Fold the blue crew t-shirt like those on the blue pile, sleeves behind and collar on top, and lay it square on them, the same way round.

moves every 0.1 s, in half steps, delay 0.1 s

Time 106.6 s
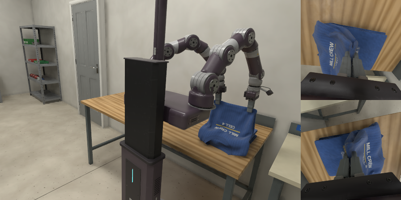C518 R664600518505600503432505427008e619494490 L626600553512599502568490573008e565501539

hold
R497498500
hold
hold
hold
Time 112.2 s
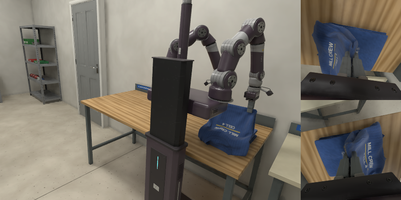C518 R665601520504600502432504427008e638481506 L628602554511599500568493573008e583487555

R512512516 L512514516
R514514517500500503500 L513516519500500503500
R515516519499500504500 L514516520500500503500
R516518522 L517516523500498503500
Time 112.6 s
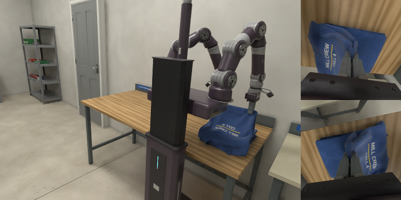C518 R669605523501600501432501427008e642484509 L631606558509600500568494573008e587490557

R517518523499500502500 L518520521502500504500
R517520523497500503500 L517522523502500504500
R519520524497500503500 L519522524500500503500
R520522526499500504500 L520522526500500503500
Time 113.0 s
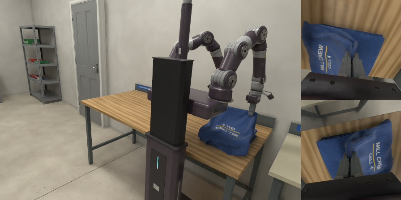C518 R673610528499600499432498427008e647489514 L636610563505600500568496573008e593496560

R520524526499500504500 L520522526500500503500
R521524524497500503500 L520524526500498503500
R520524526497500503500 L521524524500498506500
R520526526497500503500 L520526526500500506500
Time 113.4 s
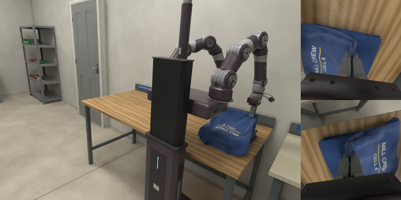C518 R678615534495600497432495427008e653496519 L640616568502600500568499574008e598502563

R520526526497500503500 L520526526499500504500
R520526526497500503500 L520526526499500504500
R519526524497500503500 L520526526500500503500
R519526524499500504500 L519528524500500503500
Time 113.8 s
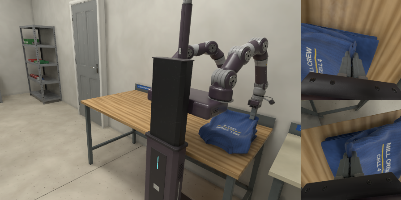C518 R683621539492600495432491427008e657504523 L645622574498600499568502573008e603510566

R520526523499500504500 L520528523499500504500
R520526523497500503500 L520526523499500504500
R517526523497500503500 L517526523499500504500
R516524522 L516524522500500503500
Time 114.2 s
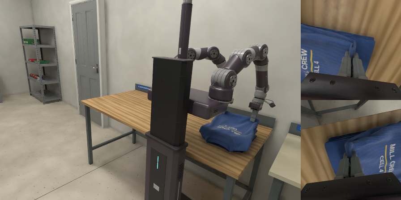C518 R687627544489599493433487427008e661512527 L650628578494600498568505573008e607518570

R514524520499500502500 L514524520500500503500
R515524519497500503500 L515524519500500503500
R515524519497500503500 L514524517499500504500
R514522517497500503500 L514522517
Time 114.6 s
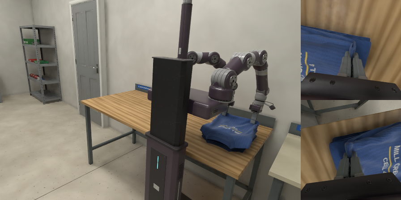C518 R691633548486599491433484428008e664521530 L653633583490600498568508573008e610527572

R512520516 L512520516499500502500
R509518514499500502500 L511518515499500502500
R508516512499500502500 L508516512500498503500
R508514512499500502500 L506514511500498503500
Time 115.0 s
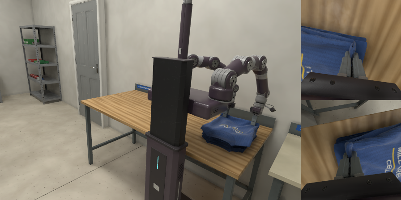C518 R694637551484598489433481428008e665527532 L656638586488599497567510573008e612534574

R508512509 L508514509499500502500
R506510508499500502500 L506512508
R505508507 L505508507500500500500
hold
